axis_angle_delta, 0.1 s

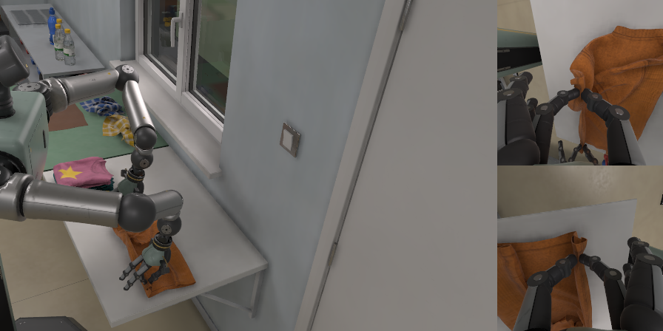R 446 -94 810, -28 -11 -95, -89 -34 30, 0, tips 0 -13 145, 23 78 145, 0 5 147, -23 78 145. L 350 173 879, -29 -11 -95, 90 31 -31, 0, tips 0 10 145, 23 -78 145, 0 -8 147, -23 -78 145. Base. Camera 467 -1229 2049, 19 81 -55, 98 -14 12

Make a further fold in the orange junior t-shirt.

right position: 0.4 0.1 -0.2; rotation: -0.37 0.93 0.00 2.9; gripper: 0.0; thumb: 0.0 2.7 -1.5; index: 0.0 0.0 0.0; middle: 0.0 -3.8 -2.8; ring: 0.0 0.0 0.0
left position: 1.8 0.7 -0.7; rotation: -0.11 0.43 -0.90 6.4; thumb: 0.0 -2.7 -1.6; index: 0.0 0.0 0.0; middle: 0.0 3.7 -2.7; ring: 0.0 0.0 0.0
base: 0.0 0.0 0.0
